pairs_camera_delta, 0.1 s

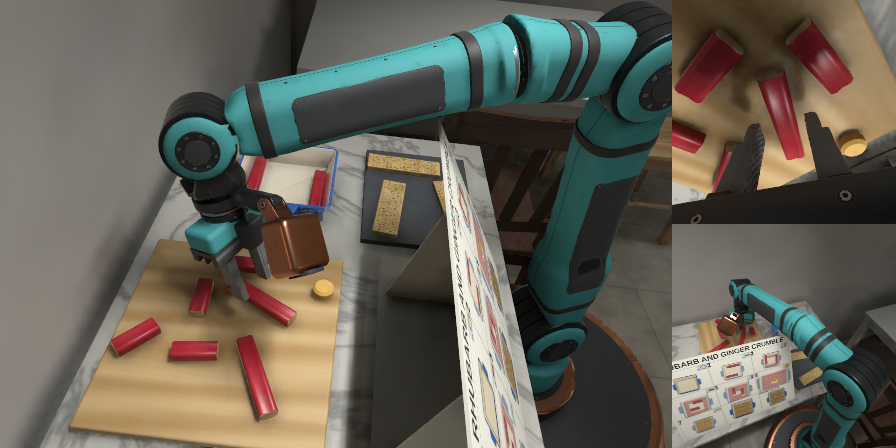R -119 80 700, 17 81 56, 55 -55 63, 38. Base. Camera 606, 7 -72 -69

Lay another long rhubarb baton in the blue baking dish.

position x=+4 y=+11 z=+7 | base forward=+0 left=+0 turn_left=+0.0
